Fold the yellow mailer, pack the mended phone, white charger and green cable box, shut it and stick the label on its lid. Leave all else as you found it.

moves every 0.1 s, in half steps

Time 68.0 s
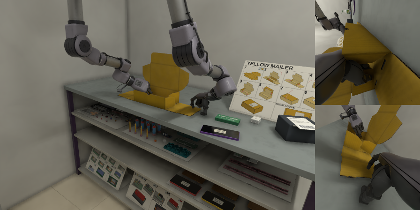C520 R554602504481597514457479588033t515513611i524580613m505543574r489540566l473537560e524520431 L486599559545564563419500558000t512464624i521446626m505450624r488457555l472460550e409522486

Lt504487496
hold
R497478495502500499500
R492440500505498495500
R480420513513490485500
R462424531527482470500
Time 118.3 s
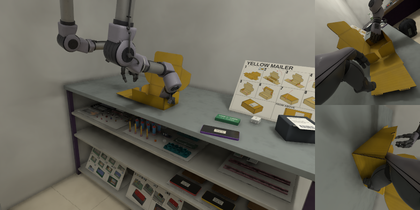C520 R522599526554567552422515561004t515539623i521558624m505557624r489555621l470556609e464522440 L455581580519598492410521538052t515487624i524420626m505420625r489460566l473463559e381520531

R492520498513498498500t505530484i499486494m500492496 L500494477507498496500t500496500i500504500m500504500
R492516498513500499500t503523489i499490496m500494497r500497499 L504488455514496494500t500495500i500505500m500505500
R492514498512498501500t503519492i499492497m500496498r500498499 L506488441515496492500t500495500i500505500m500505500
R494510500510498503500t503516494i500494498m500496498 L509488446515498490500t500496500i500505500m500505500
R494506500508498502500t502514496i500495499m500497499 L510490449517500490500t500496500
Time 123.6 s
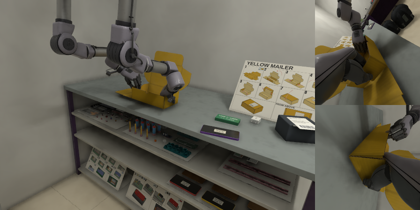C520 R521597526546573551423503564005t514538623i521557624m505557625r488557622l470557609e467522439 L467588551532593520418517554001t515463625i521445625m505448626r489460566l473462560e390521495

Lt500498499i500502500m500502499
Lt501489496i500503498m500506497r500500498l500500499
Lt502479492i499507496m500510495r500500497l500500497
Lt503473489i499511495m500513493
Lt503475490r500500497
Lt503477490r500500497l500500498
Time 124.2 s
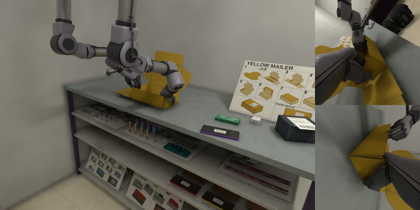C520 R521597526545573551423503564005t514538623i521557624m505557625r488557622l470557609e467522439 L467588551532593520418517554000t515460624i521447625m505448625r489460563l473462557e390521495

Ll500500498
Lm500514492r500500497l500500498
Ll500500498
hold
Lr500499497l500499498
hold
L500506500
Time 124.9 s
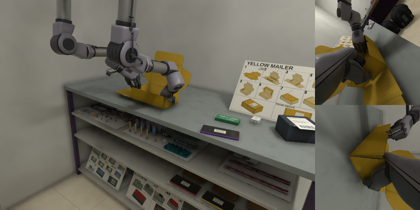C520 R521597526545573551423503564005t514538623i521557624m505557625r488557622l470557609e467522439 L467588551532593520418517554000t515460624i521447625m505449625r488459557l473462553e390521495

R500500500 L499512502498500501500r500499499l500499498
R500502500 L501512502
Rt504523490 L501512504498502501500
L499514502495502503500
R500500500 L499514502
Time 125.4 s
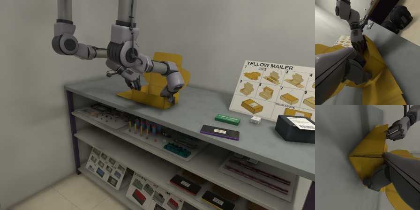C520 R521598526546573551423504564005t514537623i521557624m505557625r488557622l470557609e467522439 L467591551531593517418517555000t515460624i521447625m505449625r488458556l472461551e391522497

R500502500r501494497 L499512502498500501500
Ri500494498 L499512502498500501500
hold
hold
Rr500495498 L499504498
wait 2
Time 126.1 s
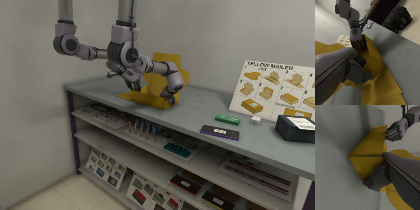C520 R521598526546573551423503564005t514537623i521557624m505557625r488557622l470557609e467522439 L467593552531594516418517554000t515460624i521447625m505449625r488458556l472461551e391522499

L500506500497500503500
L502508501495502505500
Rm500494497 L502510501493502504500
L500510500495502505500
hold
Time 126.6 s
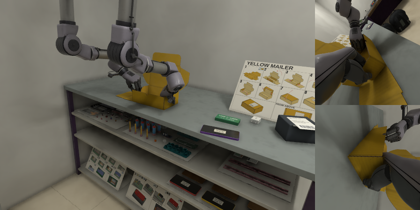C520 R521598526546573551423503564005t514537623i521557624m505557625r488557622l470557609e467522439 L467594553528595512418517555000t515460624i521447625m505449625r488458556l472461551e393523502

L499506498498500501500
hold
hold
L501500498500500500500
hold
hold
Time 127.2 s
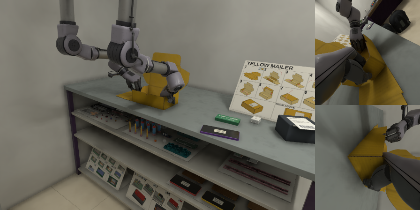C520 R521598526546573551423503564005t514537623i521557624m505557625r488557622l470557609e467523439 L467594552528595511418517555000t515460624i521447625m505449625r488458556l472461551e393523502

hold
L500500500
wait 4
L500502500t502489496i500506498m500507496
L498504499t499500500i500501500m500501500
Ri500495498 L499506498t500501500i500499500m500499500
hold
Lt500500499i500499500m500499500
Lt500501500i500499500m500499500
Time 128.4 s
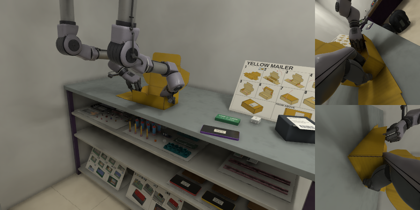C520 R521598526546573551423503564005t514537623i521557624m505557625r488557622l470557609e467522439 L467595552528595511418517555002t514462624i521445625m505447625r488458556l472461551e393523502

Lt500504500i501495500m500495500
Lt501509500i501491500m500488499r500501505l500501504
Ri500494497 Lt501512500i501488500m500486500
Ri499493497 Lm500489500r500500506l500500506
Lt500505500r500501505l500501505
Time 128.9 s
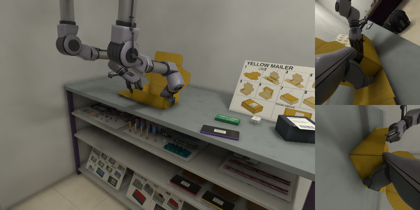C520 R521598526546573551423503564004t514538623i521558624m505557625r488557621l470557609e467522439 L467595552528595511418517555022t515472624i522435625m505435625r489459561l473462555e393523502

Lr500501504
Lr500501503
Ll500500501
L500498500
hold
hold
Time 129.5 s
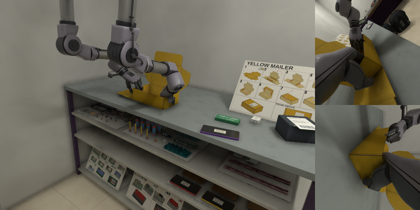C520 R521598526546573551423503564004t514538623i521558624m505557625r488557621l470557609e467522439 L467595552528595511418517555029t515475624i522432625m505432625r489460566l473462559e393523502

hold
L505498505505500497500
L516496517512498493500
L524496524518496488500
L530496527522496488500
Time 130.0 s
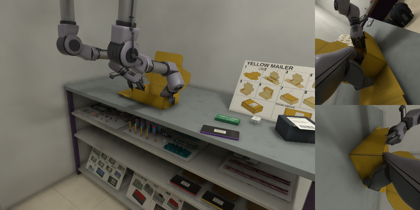C520 R521598526546573551423503564004t515538623i521558624m505557625r488557621l470557609e467522439 L471594556533592521418517555029t515475624i522432625m505432625r489460566l473462559e394523501

L528496527522496488500
L528496527520496487500
L521496521517496490500
hold
hold
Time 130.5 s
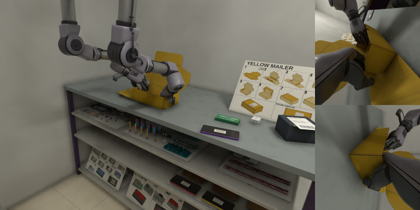C520 R521598526546573551423503564004t515538623i521558624m505557625r488557621l470557609e467522439 L476593562539586534418515555029t515475624i522432625m505432625r489460566l473462559e396523501

hold
hold
Lt500498500i500503500m500503500
Lt500496500i500504500m500505500
Li500504500
Lt500497500i500504500m500505500
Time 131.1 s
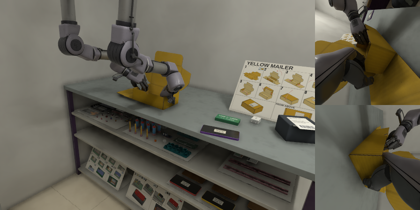C520 R521598526546573551423503564004t515538623i521558624m505557625r488557621l470557609e467522439 L476593562539586534418515555021t515472624i522436625m505436625r489460566l473462559e396523501

Lt500497500i500504500m500505500
Li500504500m500505500
Lt500497500i500504500m500505500
Lt500497500i500504500m500505500
Lt500497500i500505500m500505500
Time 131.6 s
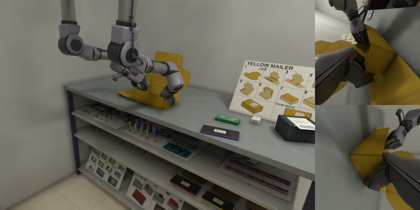C520 R521598526546573551423503564004t515538623i521558624m505557625r488557621l470557609e467522439 L476593562538586534418515555010t515468624i521442625m505444625r489460566l473462559e396523501

Lt500497500i500505500m500505500
Lt500497500i500505500m500505500
Lt500497500i500505500
Lt500497499i500502499m500502498
Lt501488496i500505497m500506496r500500498l500500498
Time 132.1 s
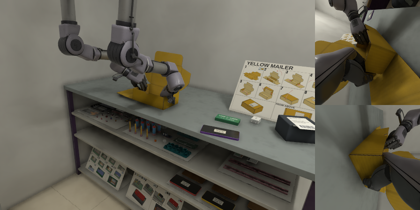C520 R521598526546573551423503564004t515538623i521558624m505557625r488557621l470557609e467522439 L476593562538586534418515555003t515465624i521448625m505447625r489460566l473462559e396523501

Lt502479492i499508496m500510494r500500497
Lt503477491i499509496m500513493l500500497
Lr500500497
Li499509496m500514492r500500497l500500498
Ll500500498
Lr500500497l500500498
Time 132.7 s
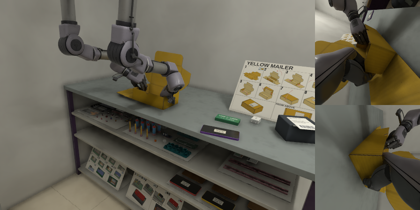C520 R521598526546573551423503564004t515538623i521558624m505557625r488557621l470557609e467522439 L476593562539586534418515555000t515462623i521450624m505447625r489460560l473462555e396523501

Rt503523490i500494498m500493496
Lr500499497l500499498
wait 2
L500502500501500498500m500514493r500499499l500499498
L501504498503498497500
L499506498505498497500
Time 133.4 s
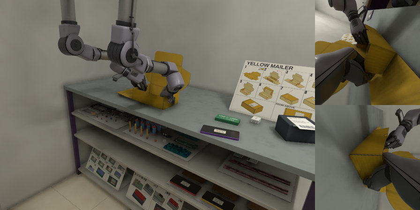C520 R521598526546573551423503564004t514539623i521558624m505558625r488557621l470557609e467522439 L476593562539585535418515555000t515462623i521450624m505447625r488458557l472461552e396523500

L499506496505498495500r500499499l500499499
L499506498505498495500
L497508497505498497500
L499506498503500497500
L501502498501500498500
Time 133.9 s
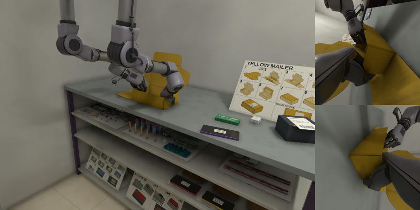C520 R521598526546573551423504564004t514538623i521558624m505558625r488557622l470557609e467522439 L476595561542582539418515555000t515462623i521450624m505448625r488457556l472460551e395522499

hold
hold
hold
L498504499
L498506499
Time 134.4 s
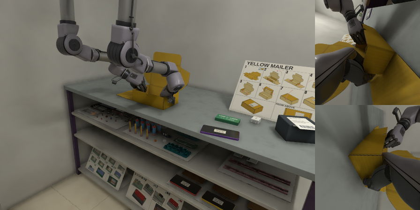C520 R521598526546573551423504564004t514538623i521558624m505558625r488557622l470557609e467522439 L476595561542582539418515555000t515462623i521450624m505448625r488457556l472460551e395522499

L498508499
L499506498
L499506498
hold
hold
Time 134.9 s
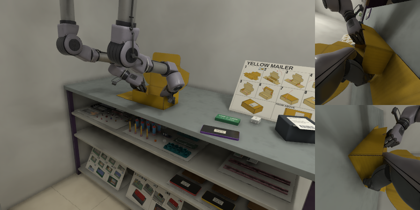C520 R521598526546573551423504564004t514538623i521558624m505558625r488558622l470557609e467522439 L476596560542582539418516555000t515462623i521450624m505448625r488457556l472460551e395522499

hold
L498504499
L499506498
L497508497
L497510497
hold
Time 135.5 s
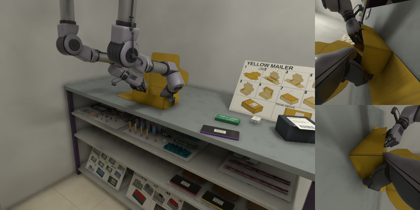C520 R521598526546573551423504564004t514538623i521558624m505558625r488558622l470557609e467522439 L476597560542582540418516555000t515462623i521450624m505448625r488457556l472460551e394522499

hold
hold
R500502500504498499500t502519492i500496499m500494497
R501508498t502516494i500498500m500494498 Lt505480492m500514492
R499512498505498497500t501515494i500499500m500495498r500495498
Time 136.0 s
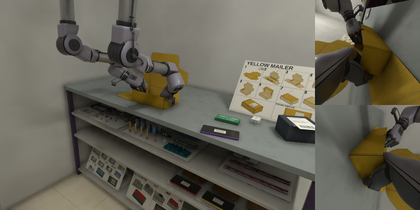C520 R521599526546572552423504563005t514538623i521558625m505558625r488557622l470557609e468522439 L476597560542582540418515555000t515462623i521450624m505448625r488457556l472460551e394522499

R499518498507498496500t501513495
R499524498507498496500t501513495i500500499m500496498r500496498
R499526496508496494500t503511497i500497499m500497499r500499500
R499524496510494495500t503510497
Ri500498499
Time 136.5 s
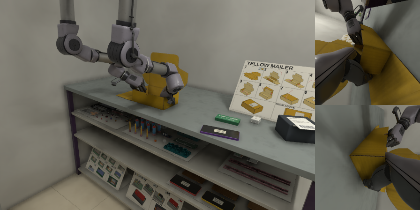C520 R521599527547571552423504564006t513537623i521557624m505558625r488558622l470557609e467522439 L476597560542582540418515555000t515462623i521450624m505448625r488457556l472460551e394522499

Rt503510497
Rm500498499
R497524495
Rt502509497
hold
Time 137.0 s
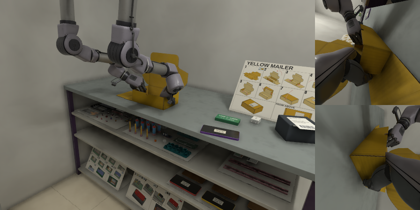C520 R521599527547571552423504564006t513537623i521558624m505558625r488558622l470557609e467522439 L476597560542582540418515555000t515462623i521450624m505448625r488457556l472460551e394522499

hold
L498500499t502489496i500505498m500507496
L498498499t499500500i500501500m500501500
L500496500t500501500i500499500m500499500
L500494500
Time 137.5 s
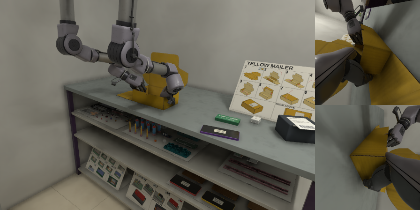C520 R521599527547571552423504564006t513537623i521558623m505558625r488557622l470557609e468523439 L476596560542582540418515555002t515465624i521450624m505447626r488457556l472460551e394522499

L501494498t501500500i500498500m500499500
R497524495 L498488499m500499500
L496456501500496500500t500504499i500495500m500495499
L487424501495492503500t500510500i501489501m500487499r500502505l500501504
L472418502483484510500t500512500i501485501m500485499r500501505l501503505
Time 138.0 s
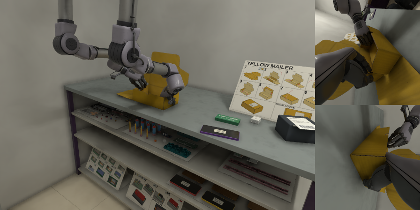C520 R521599526546571553423503563006t514537623i521558623m505558625r488557622l470557609e468523439 L474585560539584539415516551016t515471624i521441624m505438625r488459558l472461553e393522495

R497526495 L452432513469476514500t500513501i501484501m500486500r500500506l501502506
L437466532458476515500t500512501i501486501m500489501r500501506l500501505
L422492548448478514500t499512501i501487501m500490501
L418506556444482513500i501491500m500492500l500500502
L421508552447484512500t500504500m500495500r500500501l500500501
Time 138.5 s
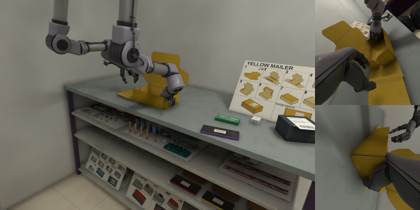C520 R521599527546571553423503563006t514537623i521558623m505558625r488557622l470557609e468523439 L454580569522597505405520525051t515487625i523421626m505421625r489460565l473462559e377521509

L451504532467490507500t500500499r500500501
L483502510i500499500
L499502498498498499500t500499500
hold
hold
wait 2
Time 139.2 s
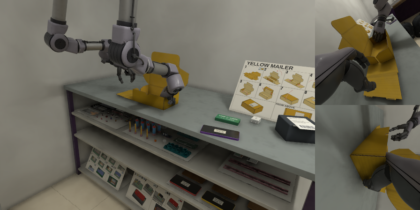C520 R521599527546571553423503563006t514537623i521558623m505558624r488557622l470557609e468523439 L450580572521598496404521519052t515487625i523420625m505420625r489460566l473462559e371519519

L499500498
L499502496
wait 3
B500499501
R496526493508498494500 B500497505
R494526492508500494500 L499500498 B500493509
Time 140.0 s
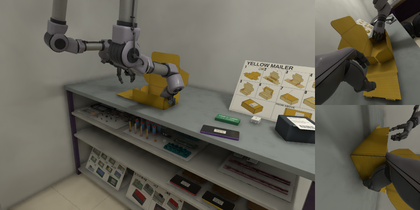C520 R521599527546571553423503563006t514537623i521557623m505558624r488557622l470557609e469523439 L450580571521598496404521519052t515486625i523420625m505420625r489460566l473462559e371519517

R492526491508502494500 B501490513
R491524489508502494500 L499500498 B501488516
R491524489506502493500 B501487518
R491526489508502494500 B500487517
R492526491508502494500 B500489514
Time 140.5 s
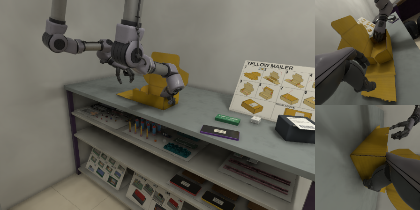C520 R521599527546571553423503563006t514537623i521558623m505558624r488557622l470557609e472522436 L449580568521598497403521513052t515486625i523420625m505420625r489460566l473462559e373519510

R494526492 B500492511
R496526493506498493500 B501495507
hold
hold
R500524494508496494500
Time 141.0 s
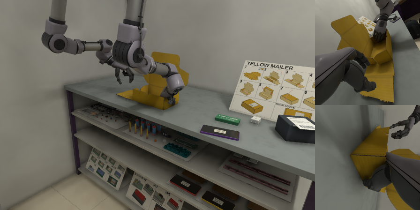C520 R521599527546571553423503563006t514537623i521558623m505558625r488557622l470557609e473522435 L449580567521598498403521511052t515486625i523420625m505420625r489460566l473462559e374519507

hold
hold
Lt500501500i500499500
Lt500506501i501493502m500510496
Lt500514501i502485502m500526482
Lt500521499i502479499m500534463
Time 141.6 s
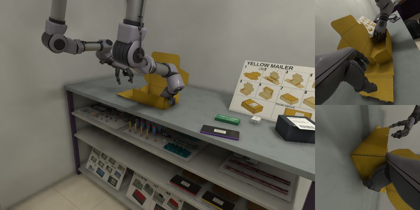C520 R521599527546571553423503563006t514537623i521558623m505558625r488557622l470557609e473522435 L449580567521598498403521511056t515493625i524412627m505431620r489460566l473462559e374519507

Lt500520497i501483497m500526459
Lm500511468
Lm500501486
Lt500502500i500499500m500500493
hold
